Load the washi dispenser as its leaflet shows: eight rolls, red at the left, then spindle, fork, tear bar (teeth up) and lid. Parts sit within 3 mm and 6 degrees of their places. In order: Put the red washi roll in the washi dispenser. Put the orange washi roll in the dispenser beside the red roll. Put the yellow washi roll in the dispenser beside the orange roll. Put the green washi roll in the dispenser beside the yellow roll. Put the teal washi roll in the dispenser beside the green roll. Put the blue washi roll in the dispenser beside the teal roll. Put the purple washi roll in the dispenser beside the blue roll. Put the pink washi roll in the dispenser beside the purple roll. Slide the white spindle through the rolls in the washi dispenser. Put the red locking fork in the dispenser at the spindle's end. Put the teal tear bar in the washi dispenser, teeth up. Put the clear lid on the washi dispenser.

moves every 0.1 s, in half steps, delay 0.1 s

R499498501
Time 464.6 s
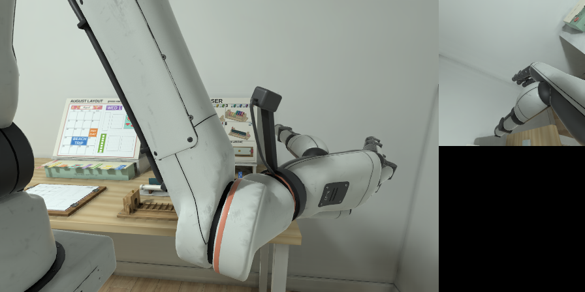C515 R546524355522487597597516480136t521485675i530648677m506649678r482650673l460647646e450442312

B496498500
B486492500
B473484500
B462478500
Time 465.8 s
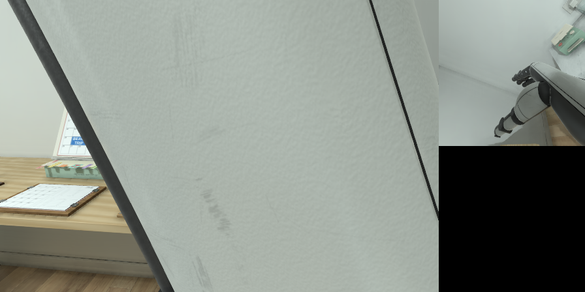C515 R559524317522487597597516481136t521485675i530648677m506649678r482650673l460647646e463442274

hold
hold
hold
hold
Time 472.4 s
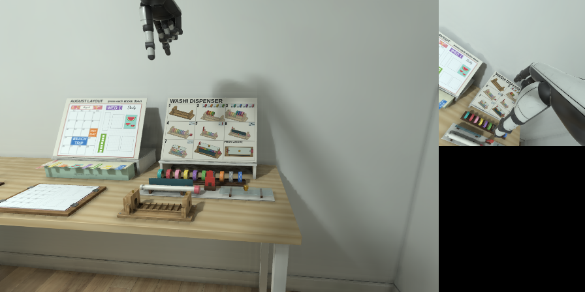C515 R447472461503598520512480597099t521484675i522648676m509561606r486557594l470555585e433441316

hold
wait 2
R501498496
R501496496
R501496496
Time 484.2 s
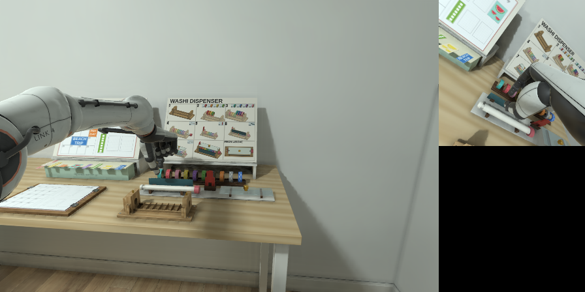C515 R438572449503597523513477597009t522545676i522591677m509561597r486558587l470557579e429516296

R481486390m500500503r500500503l500500502
R482484394m500500503r500500503l500500502
R482486400m500500503r500500503l500500502
R486490424497498500500m499501503r500500503l501500502
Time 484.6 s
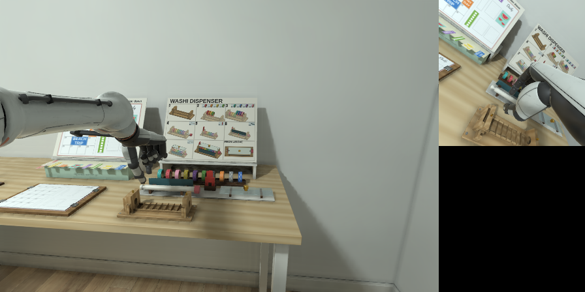C515 R434569426503597523513477596014t521541676i521593678m509561602r486558592l469556582e427515273

R492494452m499501503l501499501
R497496477l501499501
hold
hold
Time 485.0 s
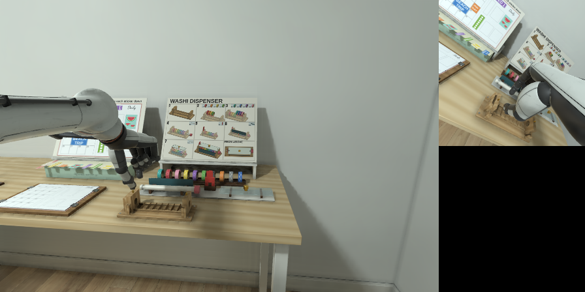C515 R432568416503597523512477597015t521541676i521593678m509561605r486557594l470556584e427516266

hold
hold
hold
R500500500
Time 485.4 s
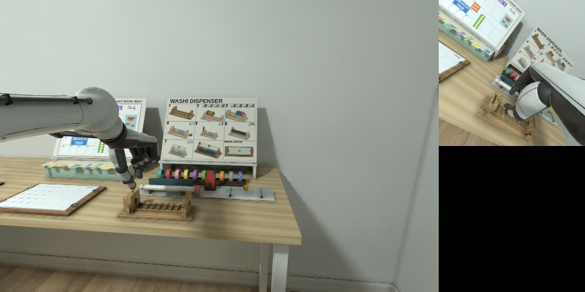C515 R432568417503598522512478597015t521541676i521593678m509562605r486557594l470555584e427516267

hold
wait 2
R501488507t500493500i500506500
R504476521t500490500i500509500
R511478551
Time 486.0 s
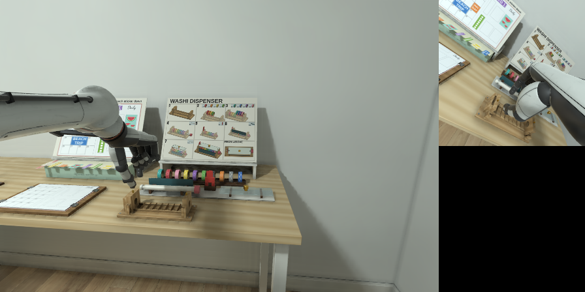C515 R432565419503598522512478597023t521535676i522597678m509562606r486557594l470555584e427516269

R517490579500498500500
R518506598
R518516603500498500500
R518522606
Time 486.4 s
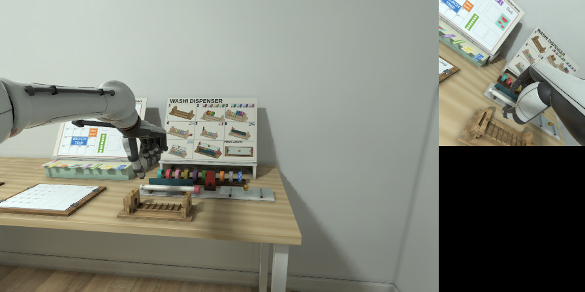C515 R436566438502598520510480597029t521531676i522601678m509562606r486557594l470555584e428515290

R519522605503498500500
R521522603
R521522603
R518524600
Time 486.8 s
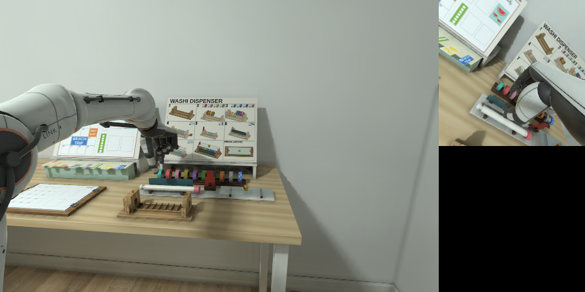C515 R440571462502598519509481598029t521531676i522601678m509562606r486557594l470555584e431520314

R515522592504498501500
R513514569
R510508544
R504500518
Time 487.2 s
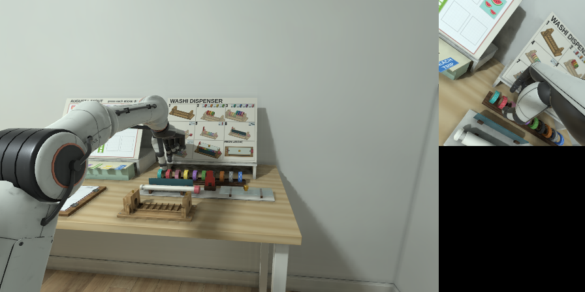C515 R443575477501598519508481598029t521531676i522601678m509562606r486557594l470555584e434528330

hold
hold
hold
R501514499
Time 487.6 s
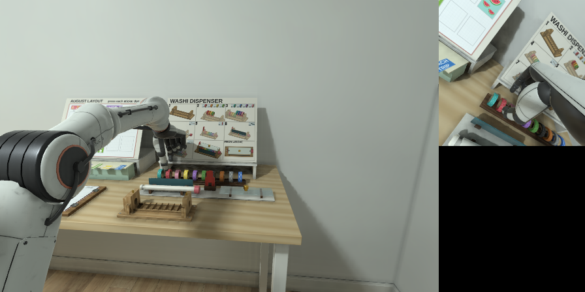C515 R443575478502598520509480598029t521531676i522601678m509562606r486557594l470555584e434528330

R501528499
R500538497
R500538497
R500532497501500499500
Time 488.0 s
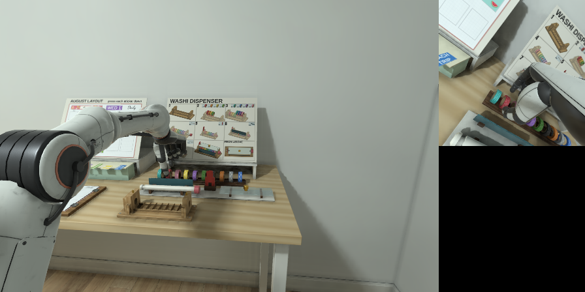C515 R443583478502598521509479597029t521531676i522601678m509562606r486557594l470555584e434528329

R500522497
R500510497
hold
hold
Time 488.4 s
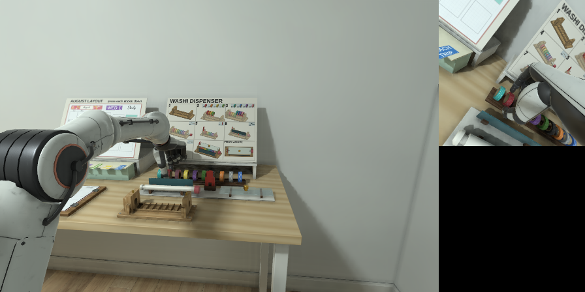C515 R443586478502598521509479597029t521531676i522601678m509562606r486557594l470555584e433528329

hold
Rt501505500i500495500
Ri500491500
Rt500505500i499496500
Rt500504500i500499500
Ri500496499m500500499r500500499
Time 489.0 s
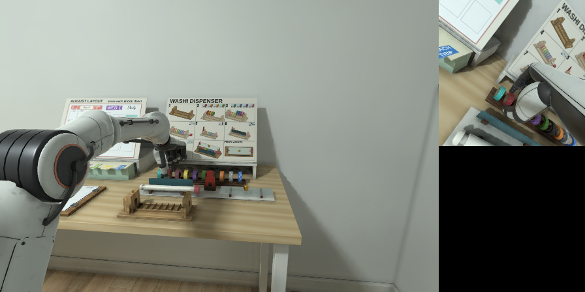C515 R443586478502598521509479597023t521535676i521598678m509562606r486557594l470555584e433528329

Rt501509498i502489497m500500496r500500496l500501497
Rt501513497i502484496m500499495l501501496
Rm500500495r500500496
R500490500t501514497m500500495r500500496l501501496
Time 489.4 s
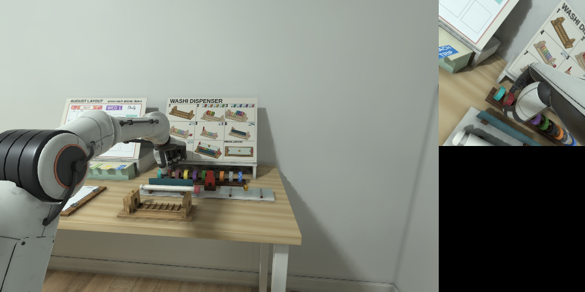C515 R443586478502598521509479597021t521536676i522595677m509561601r486557590l470556581e433528329

R500478497m500500496r500500496
R499464484m500500496r500501496l500501497
R493452462m500500496r500501496l500501497
R490450436m500500496r500501496l500501497
